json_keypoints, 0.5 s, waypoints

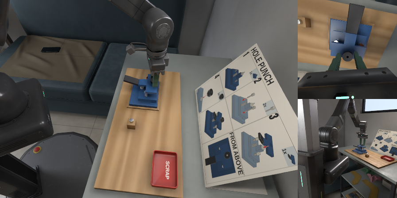R 581 -124 873, 0 0 -100, 35 94 0, 38. Camera 312 -538 1346, 33 55 -77, 87 -48 3
{"arm": {"points": [580.4, -124.3, 993.2, 570.5, -151.3, 873.2, 590.6, -97.0, 873.3]}}

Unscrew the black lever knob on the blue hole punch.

{"arm": {"points": [581.4, -123.8, 992.8, 558.1, -140.9, 872.8, 604.8, -106.7, 872.8]}}
